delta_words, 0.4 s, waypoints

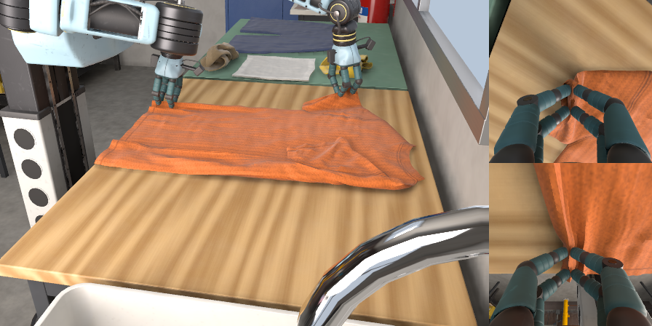R -219 471 1244, -20 98 4, -20 0 -98, 0, tips 19 -10 129, 19 6 128, -19 8 128, -19 -8 129. L 274 450 1267, 11 99 4, 35 0 -94, 0, tips 18 10 129, 19 -6 127, -19 -8 128, -19 8 128. Base. Camera 1335, 0 47 88, 100 1 0

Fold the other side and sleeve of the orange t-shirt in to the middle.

R up 9 near 6 tipleft 1 close 1t500508497i500489495m500488494r500513494 L left 4 up 34 near 19 tipaway 2 cw 4 tipright 7t500480489i500527481m500530480r500471480 B500500500
